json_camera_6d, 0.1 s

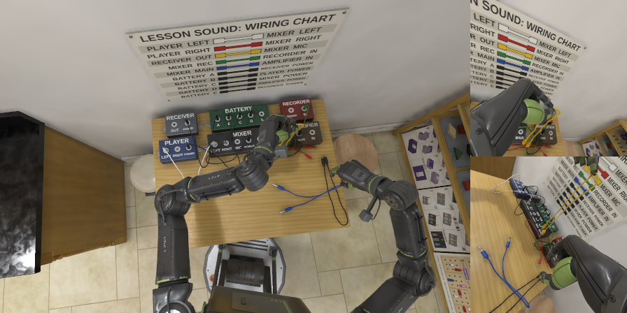R 358 79 898, -2 20 98, -69 -71 14, 17, tips 15 25 124, 15 69 125, 7 44 75, -10 40 66, -21 39 60. L 172 -92 763, 81 -19 55, 35 92 -20, 0, tips 15 -41 124, 16 -55 126, 7 -45 63, -10 -43 56, -22 -42 51. Base. Camera 1965, 0 -21 -98
{"right": {"position": [0.358, 0.079, 0.898], "rotation": [-0.725, 0.673, -0.150, -0.689, -0.712, 0.136], "gripper": 0.017, "thumb": [0.015, 0.025, 0.124], "index": [0.015, 0.069, 0.125], "middle": [0.007, 0.044, 0.075], "ring": [-0.010, 0.040, 0.066], "little": [-0.021, 0.039, 0.060]}, "left": {"position": [0.172, -0.092, 0.763], "rotation": [0.468, -0.350, -0.812, 0.346, 0.917, -0.196], "gripper": 0.000, "thumb": [0.015, -0.041, 0.124], "index": [0.016, -0.055, 0.126], "middle": [0.007, -0.045, 0.063], "ring": [-0.010, -0.043, 0.056], "little": [-0.022, -0.042, 0.051]}, "base": [0.000, 0.000, 0.000]}

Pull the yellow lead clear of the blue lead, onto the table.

{"right": {"position": [0.358, 0.078, 0.891], "rotation": [-0.745, 0.651, -0.145, -0.667, -0.730, 0.149], "gripper": 0.017, "thumb": [0.014, 0.024, 0.124], "index": [0.015, 0.069, 0.125], "middle": [0.007, 0.044, 0.075], "ring": [-0.010, 0.040, 0.066], "little": [-0.021, 0.039, 0.060]}, "left": {"position": [0.173, -0.091, 0.763], "rotation": [0.468, -0.350, -0.812, 0.346, 0.918, -0.196], "gripper": 0.000, "thumb": [0.017, -0.056, 0.119], "index": [0.018, -0.040, 0.120], "middle": [0.007, -0.045, 0.063], "ring": [-0.011, -0.042, 0.056], "little": [-0.021, -0.041, 0.051]}, "base": [0.000, 0.000, 0.000]}
